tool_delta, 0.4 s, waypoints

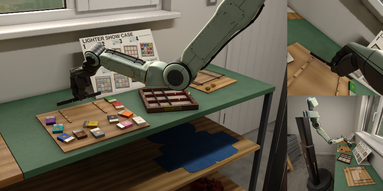R -277 566 1295, -5 100 7, -58 -8 81, 0, tips 20 46 148, 31 64 150, 8 64 150, -14 51 69. Base. Camera 629, 0 40 92, 100 -1 0

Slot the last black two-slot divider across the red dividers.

R415466477500502473501t501510496i498495498m499494497r500500499 B500500500
